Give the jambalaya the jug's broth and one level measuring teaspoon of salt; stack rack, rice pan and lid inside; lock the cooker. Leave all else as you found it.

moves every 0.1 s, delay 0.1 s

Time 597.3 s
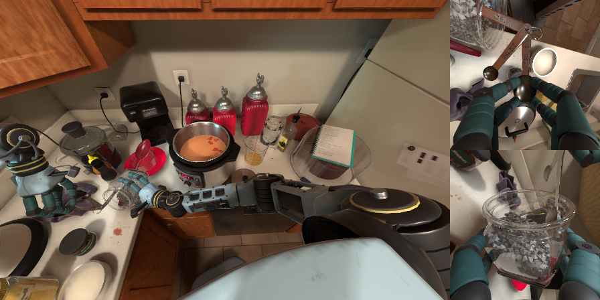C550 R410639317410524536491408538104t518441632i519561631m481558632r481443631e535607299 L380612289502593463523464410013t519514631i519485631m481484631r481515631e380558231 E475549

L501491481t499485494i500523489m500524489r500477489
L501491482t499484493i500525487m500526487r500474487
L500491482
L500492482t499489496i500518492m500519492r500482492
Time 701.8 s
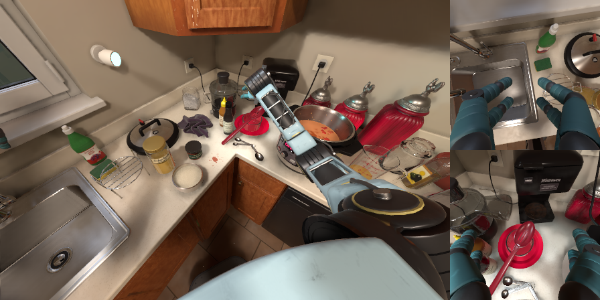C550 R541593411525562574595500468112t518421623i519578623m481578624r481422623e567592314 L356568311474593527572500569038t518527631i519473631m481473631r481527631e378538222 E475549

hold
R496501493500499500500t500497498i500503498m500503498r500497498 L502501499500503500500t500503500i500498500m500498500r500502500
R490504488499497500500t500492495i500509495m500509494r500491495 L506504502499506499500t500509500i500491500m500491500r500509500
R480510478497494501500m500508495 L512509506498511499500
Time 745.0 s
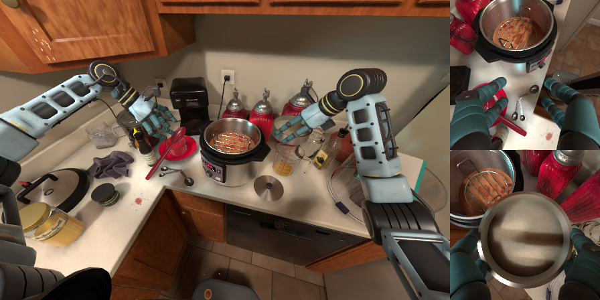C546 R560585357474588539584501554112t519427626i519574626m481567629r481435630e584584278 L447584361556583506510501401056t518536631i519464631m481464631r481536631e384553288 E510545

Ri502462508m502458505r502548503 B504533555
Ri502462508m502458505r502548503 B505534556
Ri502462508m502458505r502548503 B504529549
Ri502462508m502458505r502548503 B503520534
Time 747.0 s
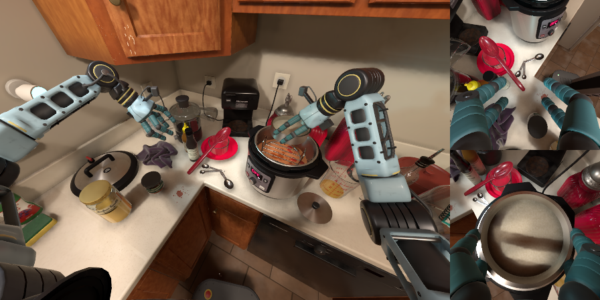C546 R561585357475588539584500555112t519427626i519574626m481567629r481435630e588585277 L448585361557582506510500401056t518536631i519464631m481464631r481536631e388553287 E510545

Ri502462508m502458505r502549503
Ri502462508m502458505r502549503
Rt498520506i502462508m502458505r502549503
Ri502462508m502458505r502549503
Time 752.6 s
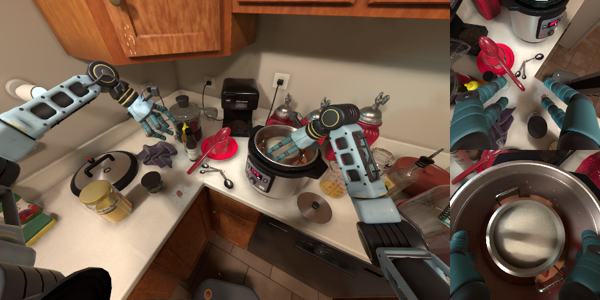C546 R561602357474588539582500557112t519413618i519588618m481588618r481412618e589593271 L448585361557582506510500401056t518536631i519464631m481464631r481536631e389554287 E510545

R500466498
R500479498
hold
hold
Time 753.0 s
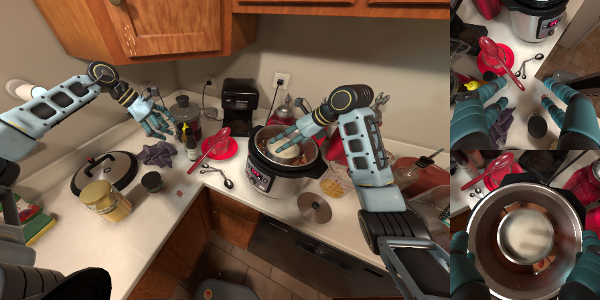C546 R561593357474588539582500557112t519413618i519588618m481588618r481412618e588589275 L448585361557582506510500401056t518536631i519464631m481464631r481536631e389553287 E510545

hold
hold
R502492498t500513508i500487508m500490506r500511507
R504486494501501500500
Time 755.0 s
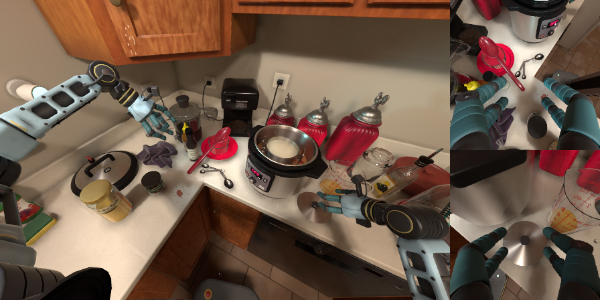C546 R595629314492577564599500514054t519466631i519535631m481536631r481465631e592613208 L448585361557582506510500401056t518536631i519464631m481464631r481536631e389554288 E510545

R500502499t500502500i500496500r500503500
Rt500506499i500491499m500491499r500509499
R500500498t500501500i500499500m500498500r500501500
Rt500499500i500501500
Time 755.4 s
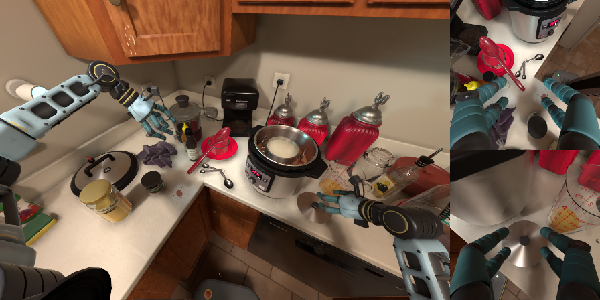C546 R594629314492577564599499514043t519470631i519529631m481531631r481470631e592613208 L448584361557582506510500401056t518536631i519464631m481464631r481536631e389554288 E510545

hold
R500502500
R500507500
R499514503500501501500i500501500
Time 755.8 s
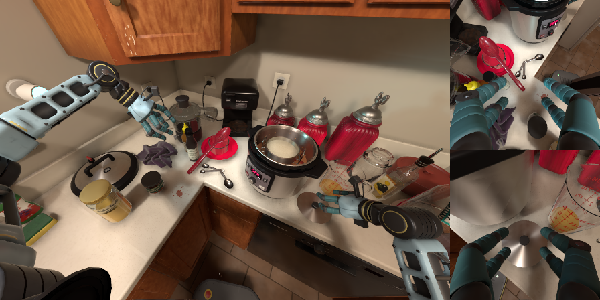C546 R594630314492577563599499514049t519467631i519532631m481533631r481468631e592613208 L448585361557582506510500401056t518536631i519464631m481464631r481536631e389554288 E510545

R498523506
R498529510
R498532511
R499529511
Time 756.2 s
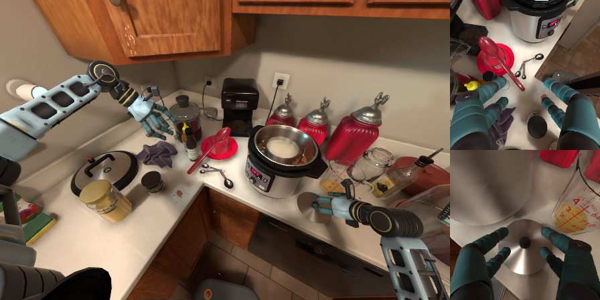C546 R594640318492577563599500513050t519467631i519533631m481533631r481468631e589615209 L448585361557582506510500401056t518536631i519464631m481464631r481536631e389554288 E510545

R499525509
R499519506
R499512504
R499506502501500500500
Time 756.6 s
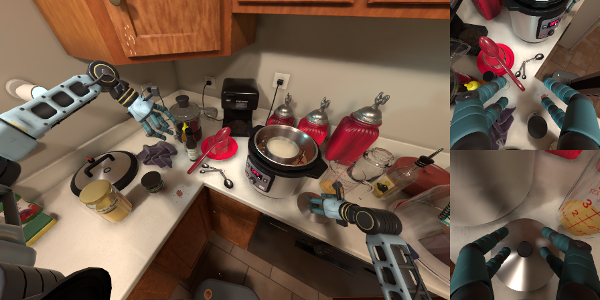C546 R593647321492577563599500513050t519467631i519533631m481533631r481468631e588616211 L448585361557582506510500401056t518536631i519464631m481464631r481536631e389553288 E510545

hold
hold
R501500499
hold
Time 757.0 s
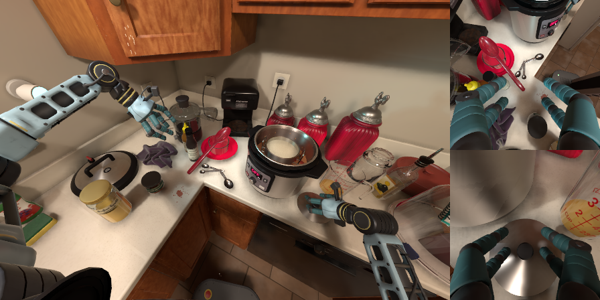C546 R593648321492577564599500513050t519467631i519533631m481533631r481468631e587616211 L448585361557582506510500401056t518536631i519464631m481464631r481536631e389554288 E510545

hold
Rt500512500i500488500m500488500r500512500
hold
Rt500512500i500488500m500488500r500512500
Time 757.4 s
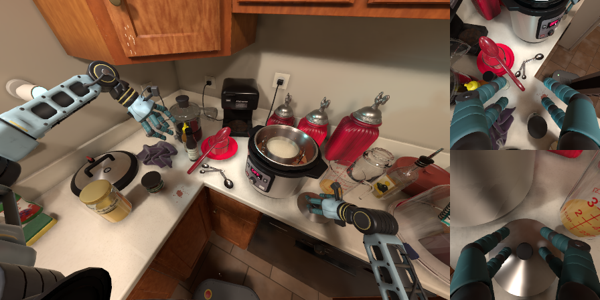C546 R593648321492577564599500513035t519475631i519526631m481526631r481474631e587616211 L448585361557582506510500401056t518536631i519464631m481464631r481536631e389554288 E510545

Ri500494500m500494500r500506500
Rt500504499i500493498m500493498r500507498
Rt500509497i500487495m500486495r500514495
Rt500513495i500481492m500480492r500520492
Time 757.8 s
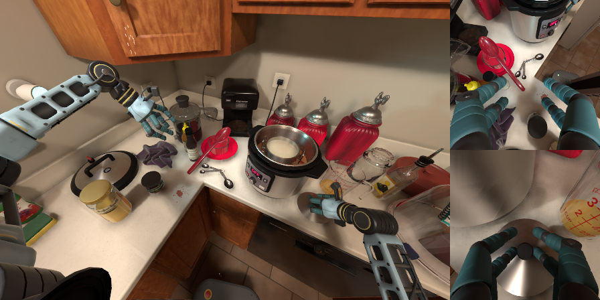C546 R593648321492577564599500513018t519483630i519517630m481519631r481481631e587616211 L448585361557582506510500401056t518536631i519464631m481464631r481536631e389554288 E510545

Ri500484494
Rt500506498i500490497r500519493
Rt500501500i500497499
Rt500496502i500506503m500490497r500510497
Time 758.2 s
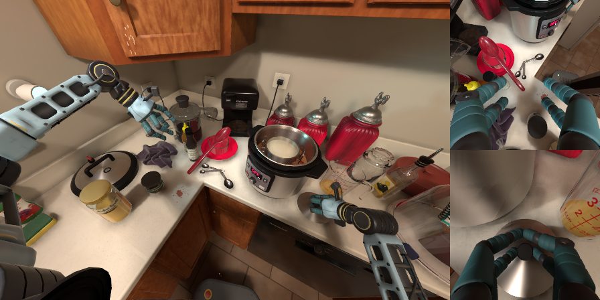C546 R593648321492577564599500513000t519491627i519504626m481518630r481482630e587616211 L448585361557582506510500401056t518536631i519464631m481464631r481536631e389554288 E510545

Rt500492503i500512504m500496499r500503499
Ri500511504
Rt500499500i500501500m500489496r500511496
Rt500507497i500490496m500482493r500518493
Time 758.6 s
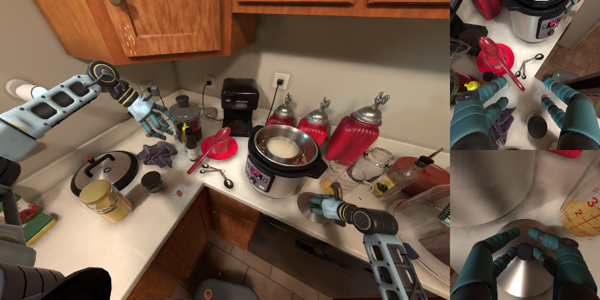C546 R593648321492577564599500513013t519484630i519514629m481519631r481481631e587616211 L448585361557582506510500401056t518536631i519464631m481464631r481536631e389554288 E510545

Rt500509496i500487494m500481492r500520492
Ri500490496
Rt500502499i500496498
Rt500499501i500501501m500485495r500515495
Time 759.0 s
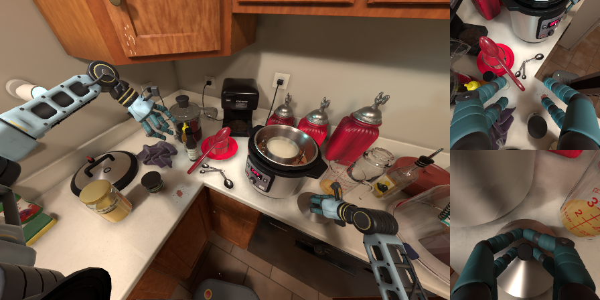C546 R593648321492577564599500513000t519491627i519504625m481518630r481482630e587616211 L448585361557582506510500401056t518536631i519464631m481464631r481536631e389554288 E510545

Rt500492503i500511504m500496499r500505499
Rt500492503i500511504m500497499r500504499
Rt500498501i500503502m500490497r500511497
Rt500507498i500492497m500482493r500518493
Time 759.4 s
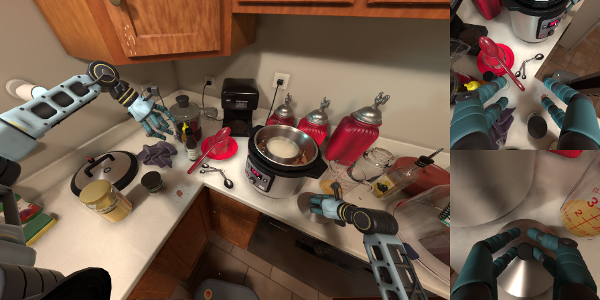C546 R593648321492577564599500513012t519485630i519513629m481519631r481481631e587616211 L448585361557582506510500401056t518536631i519464631m481464631r481536631e389554288 E510545

Rt500509497i500488495m500480492r500519492
hold
Rt500502499i500496498
Rt500499501i500501501m500485495r500514495
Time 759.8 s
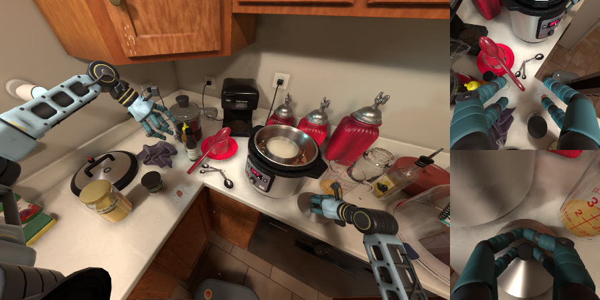C546 R593648321492577564599500513000t519492627i519505626m481519631r481482631e587616211 L448585361557582506510500401056t518536631i519464631m481464631r481536631e389554288 E510545

Rt500492503i500511504m500496499r500504499
Ri500511504r500503499
Rt500497500i500504501m500490496r500510496
Rt500506497i500492496m500483493r500517493
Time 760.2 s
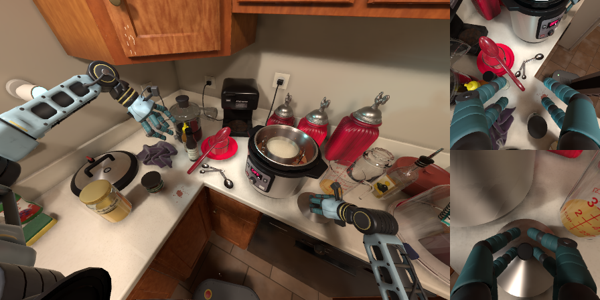C546 R593648321492577564599500513012t519485630i519513629m481519631r481481631e587616211 L448585361557582506510500401056t518536631i519464631m481464631r481536631e389554288 E510545

Rt500508496i500488494m500481492r500519492
Ri500490496
Rt500503499i500495498
Rt500499501i500501501m500485495r500515495
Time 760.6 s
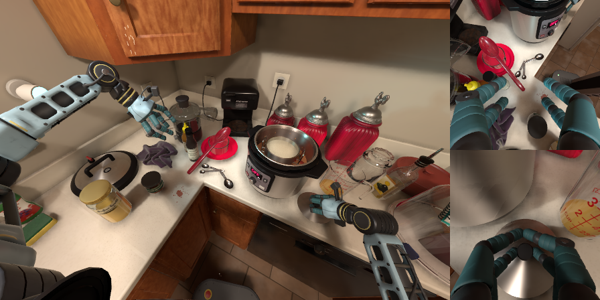C546 R593648321492577564599500513000t519491627i519504625m481518630r481482630e587616211 L448585361557582506510500401056t518536631i519464631m481464631r481536631e389554288 E510545

Rt500493503i500511504m500496499r500504499
Rt500492503i500511504r500503499
Rt500498501i500503502m500490497r500510497
R501496497t500506497i500492496m500482493r500518493
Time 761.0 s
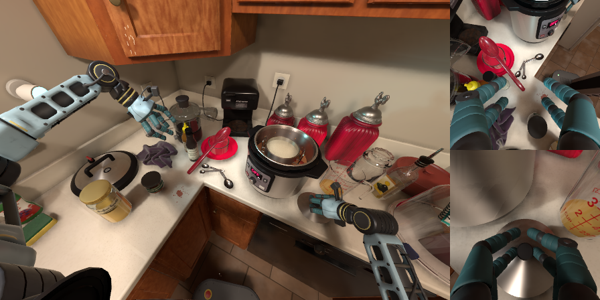C546 R593648321492577564599500513012t519485630i519513629m481519631r481481631e587616211 L448585361557582506510500401056t518536631i519464631m481464631r481536631e389554288 E510545

R503490495t500509496i500488495m500481492r500520492
R506478491t500506498
R510464486i500496499
R513452481t500499501i500501501m500486495r500515495
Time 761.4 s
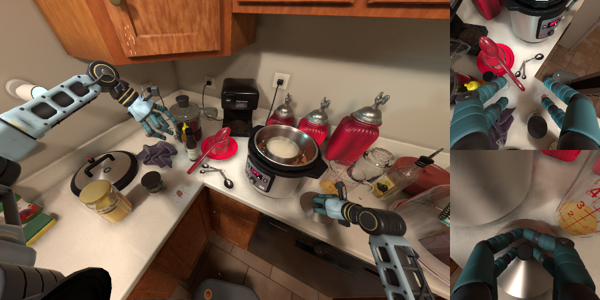C546 R595641319492576564599500513000t519491627i519505626m481518630r481482631e589615209 L448585361557582506510500401056t518536631i519464631m481464631r481536631e389554288 E510545

R516446478t500493503i500511504m500496499r500505499
R516442478t500492503i500511504m500497499r500504499
R514441480t500498501i500503501m500490497r500511497
R510439483t500506497i500491496m500482493r500518493
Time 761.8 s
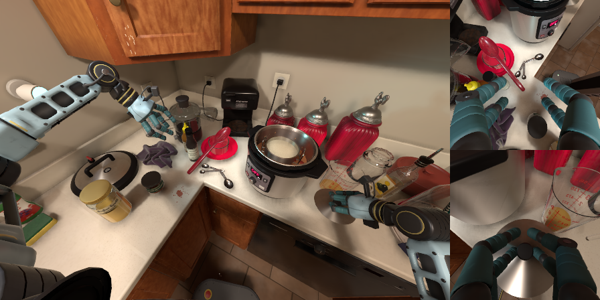C546 R601622312492576564599500513012t519485630i519513629m481519631r481481631e595611207 L448584361557582506510500401056t518536631i519464631m481464631r481536631e389554288 E510545

R504437488500499500500t500508496i500488494m500481492r500519492
R496437496i500491495
R486440506500498500500t500502499i500496498
R476446516499497500500t500499501i500501501m500485495r500514495
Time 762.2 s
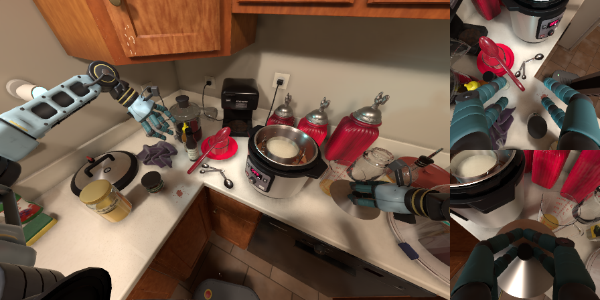C546 R601603309491576564599500513000t519491627i519504625m481518630r481482631e601608212 L448584361557582506510500401056t518536631i519464631m481464631r481536631e389554288 E510545

R469453525500497500500t500493503i500511505m500496499r500504499
R464461532500497500500t500492503i500511505r500503499
R462468538500497501500t500498501i500503502m500489497r500510497
R462474542500496501500t500506498i500491496m500482493r500518493
